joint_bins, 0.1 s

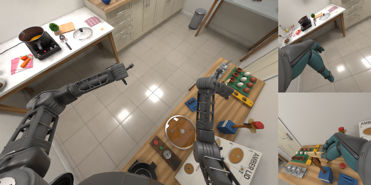R joints 21 15 -5 93 -46 -98 132, 580 -491 306, 61 -50 -61, -60 -79 5, 1, tips 16 38 124, 24 55 125, 6 55 125, -10 43 56. L joints 54 39 -66 104 33 -104 113, 552 207 257, 3 -13 -99, -52 -85 10, 96, tips 15 12 123, 21 -106 124, 4 -106 125, -13 -107 122. Torso joints 493. Base. Camera 218 10 853, 39 6 -92, 16 -99 0

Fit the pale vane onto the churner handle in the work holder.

131 129 129 121 129 132 130 0 128 128 128 128 128 128 128 128 128 128 128 128 128 128 128 128 128 128 128 255 128 128 128 128 128 128 128 128 128 128 128 128 128 128 128 128
